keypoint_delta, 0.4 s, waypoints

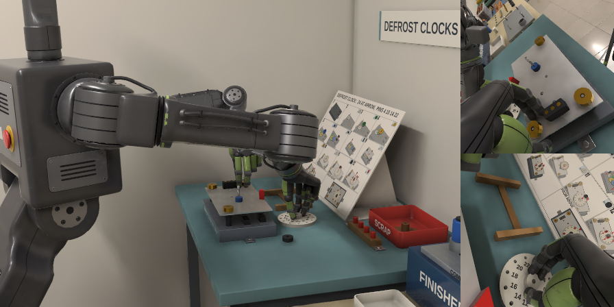R 151 491 1357, 0 100 1, 60 -1 80, 16, tips 15 30 124, 23 61 125, 6 62 126, -10 43 56, -22 42 51. L 14 434 1461, 1 100 1, -20 0 98, 35, tips 15 -22 124, 24 -71 126, 6 -73 125, -10 -40 66, -22 -39 59. Base. Camera 514, -1 24 97, 100 3 0

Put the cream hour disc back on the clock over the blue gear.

R500500500509500513491501489t500511497i499495498m500493498r500500500l501499500 L499500492501500496499499505t500499500i499499500m500501500r500500499l500500499 B500500500
